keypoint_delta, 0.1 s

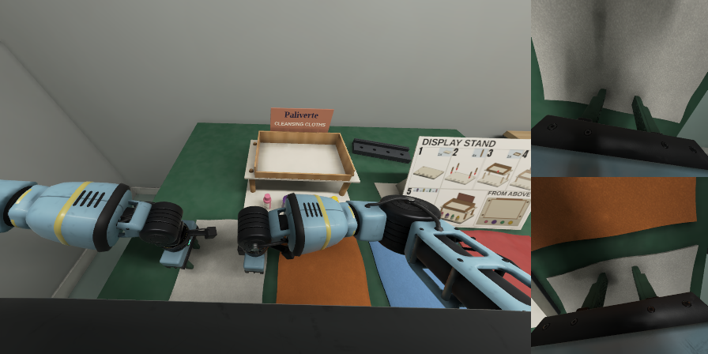R -24 557 172, 0 100 0, -6 0 -100, 44. L -221 556 183, 0 100 0, -7 0 -100, 47. Base. Camera 1373, 0 74 67, 100 0 0

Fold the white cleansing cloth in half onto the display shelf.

R500503500500499496500499505 L500503500500500505500500496 B500500500
